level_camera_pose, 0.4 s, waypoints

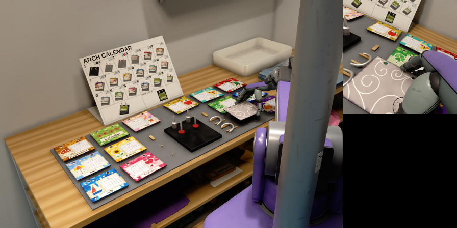R 266 729 1249, -31 93 -19, -61 -4 79, 93, tips 14 -11 121, 21 102 119, 4 109 121, -12 109 118, -28 99 100. Base. Camera 785, -3 51 86, 100 6 0
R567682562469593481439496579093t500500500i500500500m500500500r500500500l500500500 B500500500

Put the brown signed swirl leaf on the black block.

R547672551469593479437496577086t499504500m501494501r500496501
